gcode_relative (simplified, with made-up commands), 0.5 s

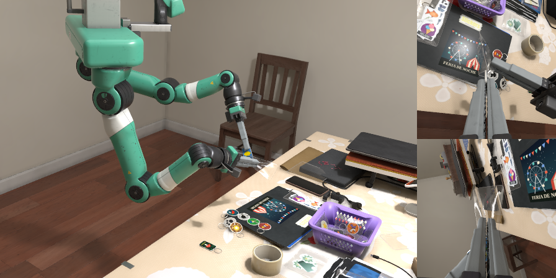R 449 -310 189, 92 24 -32, -37 18 -91, 2. L 445 -253 227, 10 -56 -82, -60 -69 40, 2. Base. Camera -249 -1538 831, 36 85 -37, 93 -37 6

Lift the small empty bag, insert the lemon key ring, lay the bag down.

T1 G91 G1 X-0.9 Y0.5 Z-0.6 A2.7 B2.8 C-2.0 S4.9
T2 G91 G1 X3.2 Y-2.8 Z0.6 A-0.2 B-0.4 C0.4 S0.2
